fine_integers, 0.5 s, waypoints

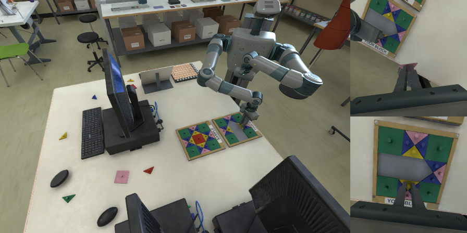R 544 100 26, 0 0 -100, -76 -65 0, 17. L 360 1 178, 0 0 -100, -20 -98 0, 11. Base. Camera 1395 -106 959, -61 -23 -76, -36 93 0
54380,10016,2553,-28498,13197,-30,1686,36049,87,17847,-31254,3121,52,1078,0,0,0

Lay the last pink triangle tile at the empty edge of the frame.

57091,5436,8325,-28492,13198,-29,2586,36053,86,17843,-31244,3120,50,606,3,5,0
